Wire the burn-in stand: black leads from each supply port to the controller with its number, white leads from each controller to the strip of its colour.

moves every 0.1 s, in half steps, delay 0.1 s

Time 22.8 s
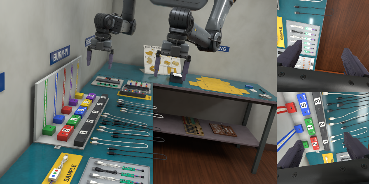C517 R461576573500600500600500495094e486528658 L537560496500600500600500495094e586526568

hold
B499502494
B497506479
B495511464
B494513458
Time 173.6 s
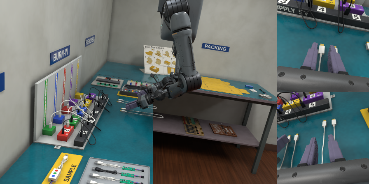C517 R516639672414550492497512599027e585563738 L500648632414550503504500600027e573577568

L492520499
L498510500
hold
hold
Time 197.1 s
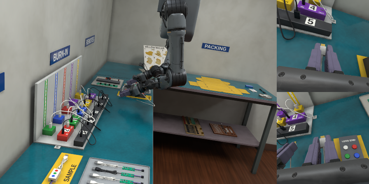C517 R496627702414550490498517599015e575559771 L488639671415551512504483599015e562580594

R443466466407554488500 L461422468594444490500
R437482465405554488500 L440442455596444490500
R431490465405556490500 L425466450596444490500
R431496465405556488500 L419484447594444490500
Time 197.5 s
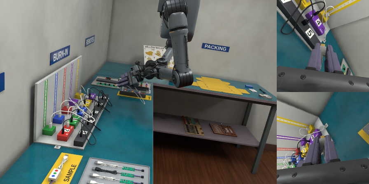C517 R484619695414550490536573558015e574563766 L480621664414550512465427559015e568578589

R431496465405556488500 L417492447596446488500
R431494465405556488500 L415494449596446488500e484504482
R434496463403554490500 L415494447596444488500
R433496465403554490500 L415494447596444488500
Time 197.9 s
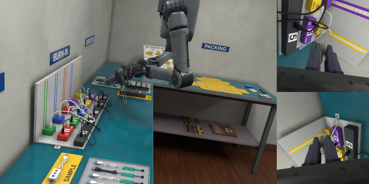C517 R468618687414550491551583477015e572571753 L462619652414550512449417478015e566579585

R433494467405556488500 L417494447596444488500
R433496465407556484500e482528420 L417496445594444486500
R431498465418558475500e470528400 L417502445581444474500
R433504469434558463500e455526377 L419512449565446461500
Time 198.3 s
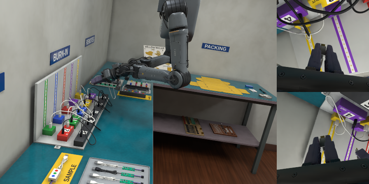C517 R453617679414551491531536412015e568578737 L443618640415551511467464413015e563580587

R437520469462546456500e429518378 L428534456537460454500
R445536470487528452500 L443560466513478453500
R460546478497516453500 L464576478501488454500
R475552487498512458500 L483578490498492458500
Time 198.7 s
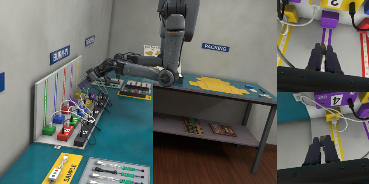C517 R439622672432573499501500400015e553582712 L427626631433574505492500400015e549582599

R489542493501508474500 L496558498499496474500
R496526496 L500534498
R504514498 L504518498
hold
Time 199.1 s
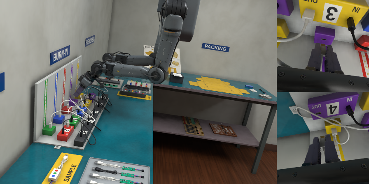C517 R435631670449586503495500400015e542581703 L424638629449586502496500400015e538582604

hold
hold
hold
R502514500
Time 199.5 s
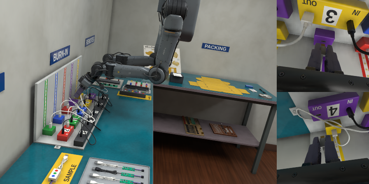C517 R435631670448586503495500400015e542581703 L424639629449586502495500400015e538582604

R504528500
R506534501
R508534499
R514524499
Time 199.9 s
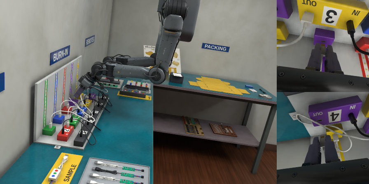C517 R436636670448586503495500400015e544581703 L425639629449586502495500400015e538582604

R520510500
R528504499 L500500500
R528500499
R522498498
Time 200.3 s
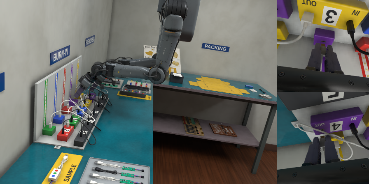C517 R441639670448586503495500400015e548581703 L425639629449586502495500400015e538582604

R512496499
R504494500
hold
hold
